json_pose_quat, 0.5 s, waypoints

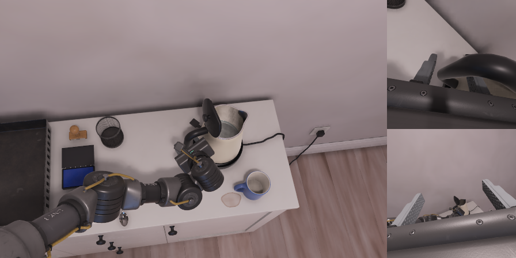R 405 69 1590, 31 95 -7, 95 -31 2, 110. L 481 653 918, -20 74 -64, 87 44 24, 54. Camera 402 237 2021, 9 38 -92, 99 -13 4
{"right": {"position": [0.405, 0.069, 1.590], "rotation": [0.394, -0.588, -0.435, -0.556], "gripper": 0.110}, "left": {"position": [0.481, 0.653, 0.918], "rotation": [0.289, -0.430, -0.797, -0.309], "gripper": 0.054}}

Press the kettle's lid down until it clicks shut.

{"right": {"position": [0.405, 0.069, 1.591]}, "left": {"position": [0.507, 0.597, 0.961], "rotation": [0.233, -0.484, -0.780, -0.321]}}
